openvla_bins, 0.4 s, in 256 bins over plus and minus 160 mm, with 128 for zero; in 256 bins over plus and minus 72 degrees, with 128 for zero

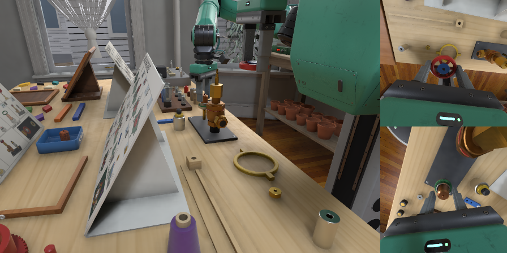R 50 -110 878, 1 92 39, -60 32 -74, 40. L 130 -129 484, 1 92 39, -20 -38 90, 59. Base. Camera 344, 0 -92 -40

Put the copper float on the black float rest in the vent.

128 119 123 128 125 127 93 128 128 128 128 128 128 113 128 128 128
